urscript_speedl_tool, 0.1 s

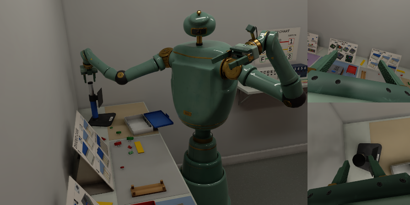R -472 547 1880, -11 93 35, 94 -1 33, 51. L 248 255 1031, -90 29 -33, -33 5 94, 110. Base. Camera 1658, -2 36 93, 100 5 0

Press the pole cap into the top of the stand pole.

speedl(in_tool([-0.011, -0.012, -0.174, 0.20, -0.05, -0.01]), a=5) # right
rq_move(137) # right
speedl(in_tool([0.000, 0.000, 0.000, 0.00, 0.00, 0.00]), a=5) # left
rq_move(0) # left
set_base([0.000, 0.000, 0.00])
